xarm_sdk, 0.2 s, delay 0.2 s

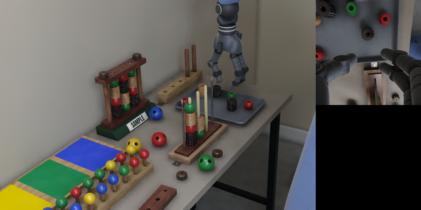R 645 -291 140, 0 1 -100, -100 0 0, 43, tips 0 -33 176, 15 32 178, -15 32 178. Base. Camera -247 945 840, 63 -62 -46, -73 -68 -7
arm.set_servo_cartesian([644.6, -291.3, 140.1, 180.0, 0.5, -90.2])
arm.set_gripper_position(238)
arm.move_thumb(0.0, -33.1, 176.4)
arm.move_index(15.2, 32.0, 177.9)
arm.move_middle(-15.2, 32.2, 178.1)
base.move(0.0, 0.0, 0.0)

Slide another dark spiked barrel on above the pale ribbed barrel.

arm.set_servo_cartesian([651.7, -324.2, 87.9, 180.5, 0.3, -91.8])
arm.set_gripper_position(239)
arm.move_thumb(0.0, -32.6, 176.3)
arm.move_index(15.2, 32.5, 177.9)
arm.move_middle(-15.2, 32.3, 178.0)
base.move(-0.1, 0.0, 0.0)
